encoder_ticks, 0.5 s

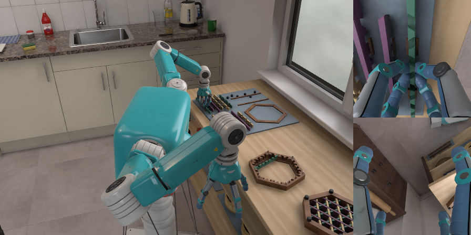R joints 167 108 -126 110 120 -115 -1, 303 -445 344, 0 0 -100, 83 56 0, 126, tips 0 -73 123, 72 0 123, 0 72 123, -72 0 123. L joints 84 137 -116 113 -79 57 -121, 169 640 30, 1 0 -100, -28 -96 -1, 9, tips 0 12 123, 11 0 123, 0 -11 123, -12 0 123. Torso joints 317. Base. Camera 293 -1094 974, -14 85 -51, 99 15 -3
3945,3278,611,3304,3415,739,2040,126,0,-73,123,72,0,123,0,72,123,-72,0,123,2999,3602,723,3331,1145,2692,667,9,0,12,123,11,0,123,0,-11,123,-12,0,123,317,0,0,2048

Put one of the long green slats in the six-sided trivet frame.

3944,3278,610,3304,3415,740,2040,126,0,-73,123,72,0,123,0,72,123,-72,0,123,2996,3625,857,3407,1159,2804,828,0,0,0,116,-5,0,112,0,8,112,6,0,113,317,0,0,2048
